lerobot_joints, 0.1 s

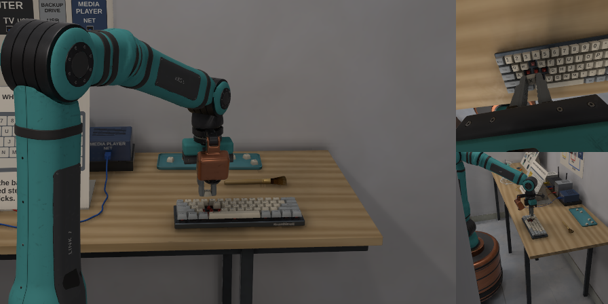R joints -16 -1 114 0 66 144, 600 156 833, 0 0 -100, 79 -61 0, 17. Base. Camera -563 -982 1486, 69 64 -33, 68 -73 1
{"j1.pos": -16.1, "j2.pos": -0.8, "j3.pos": 114.2, "j4.pos": 0.0, "j5.pos": 66.3, "j6.pos": 143.9, "grip.pos": 15, "forward.pos": 0.0, "left.pos": 0.0, "turn_left.pos": 0.0}

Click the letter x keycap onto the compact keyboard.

{"j1.pos": -14.9, "j2.pos": -2.1, "j3.pos": 116.3, "j4.pos": 0.1, "j5.pos": 65.6, "j6.pos": 147.3, "grip.pos": 10, "forward.pos": 0.0, "left.pos": 0.1, "turn_left.pos": 0.0}
